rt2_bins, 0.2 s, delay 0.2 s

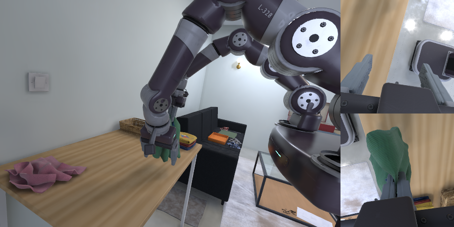R 568 -188 277, 9 1 -100, 100 0 9, 7. L 472 94 217, 4 -45 -89, -100 -10 0, 85. Base. Camera 273 556 463, 37 -91 -19, -91 -40 14

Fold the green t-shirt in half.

0 128 128 128 128 128 128 240 128 128 128 128 128 128 24 128 128 128
